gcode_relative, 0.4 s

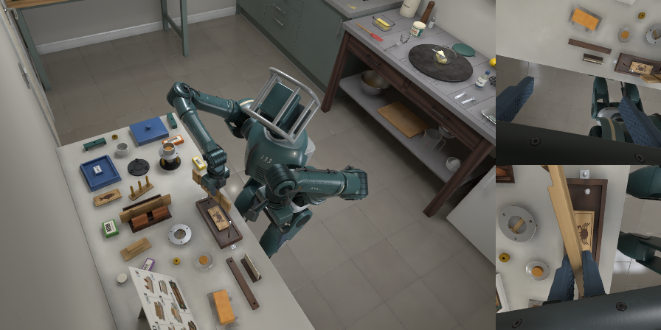R 300 -6 222, 0 -1 -100, -97 -26 0, 12. L 326 373 550, 0 0 -100, 0 -100 0, 110. Base. Camera 715 775 1449, -38 -53 -76, -86 49 9

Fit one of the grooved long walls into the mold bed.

T1 G91 G1 X-39.5 Y36.9 Z-13.2 A0.0 B0.0 C-12.8 S0.0
